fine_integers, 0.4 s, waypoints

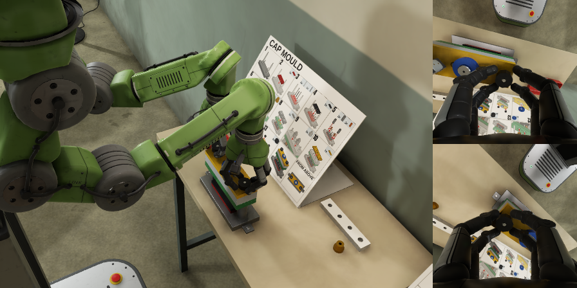R 445 -197 141, 0 0 -100, -64 77 0, 17, tips 19 -16 145, 18 17 145, -18 15 145, -18 -16 145. L 449 -57 142, 0 0 -100, -17 98 0, 24, tips 19 20 146, 18 -20 147, -18 -19 146, -18 19 147. Base. Camera 35 -767 920, 37 63 -68, 87 -48 2
44457,-19696,14070,-10723,29470,15,1692,1919,-1608,14510,1842,1684,14532,-1842,1499,14478,-1842,-1596,14457,44890,-5650,14160,2755,-31279,-70,2399,1879,2013,14639,1842,-1986,14652,-1842,-1868,14634,-1842,1929,14662,0,0,0

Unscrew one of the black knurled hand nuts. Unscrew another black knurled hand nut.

44461,-19708,14013,4087,31153,74,2186,1847,-1950,14633,1842,1884,14632,-1842,1931,14618,-1842,-1941,14597,44907,-5740,14218,-11980,-29025,-83,2338,1871,1999,14645,1842,-2080,14648,-1842,-1893,14644,-1842,2017,14659,2,38,0
